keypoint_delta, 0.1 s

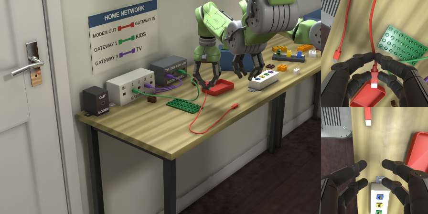R 314 661 1725, 0 100 0, -78 0 62, 24, tips 18 -20 147, 18 20 146, -18 20 147, -18 -20 147. L 153 665 1646, 0 100 0, -97 0 24, 0, tips 18 6 147, 18 -8 147, -18 -11 145, -18 12 146. Base. Camera 756, -1 42 91, 100 2 0

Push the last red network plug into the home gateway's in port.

R472507455503501497496501502t500499500i500500501m500500500r500500500 L448501491502501494503501504t500465474i500547460m500544466r500455466 B500500500
